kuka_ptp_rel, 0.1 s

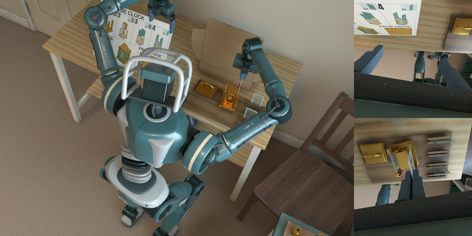R joints 122 29 -104 86 -65 91 -143, 492 -122 230, 7 3 -100, 31 -95 -1, 2. L joints -20 140 40 85 136 -101 27, 415 298 347, 0 0 -100, 0 -100 0, 110. Torso joints 262. Base. Camera -536 -485 1401, 46 32 -83, 62 -79 4

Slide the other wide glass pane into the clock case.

R: PTP_REL {A1 -0.19, A2 0.01, A3 -0.06, A4 0.09, A5 -0.15, A6 -0.20, A7 0.04}
R: GRIP(0.1)
